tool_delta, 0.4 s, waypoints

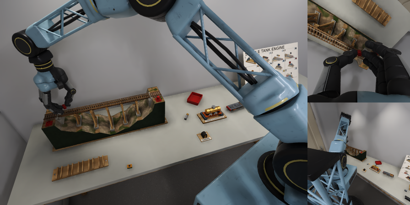R -417 479 572, 1 100 -1, -72 -1 -70, 10, tips 0 -15 175, 30 26 178, 0 18 176, -30 25 178. Camera 731, -2 65 76, 100 4 0

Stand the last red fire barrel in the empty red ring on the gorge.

R463575505500499497490t500505499i500500500m500493498r500500500
